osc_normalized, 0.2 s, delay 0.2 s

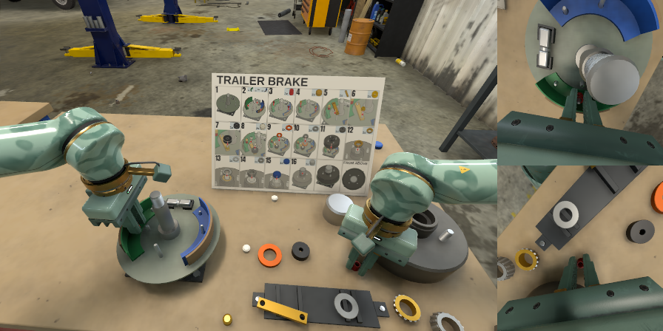R 342 -272 840, -13 12 -98, 72 69 -1, 13. L 493 149 895, 1 -1 -100, -96 29 -1, 12. Base. Head -12 42. Camera 182 -17 1298, 73 -15 -67, -21 -98 0

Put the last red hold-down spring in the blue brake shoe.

[-0.004, 0.001, 0.010, 0.000, 0.000, 0.000, 0.84, -0.001, -0.003, 0.010, 0.003, -0.003, -0.002, 0.50, 0.000, 0.000, 0.000, 0.000, 0.000]
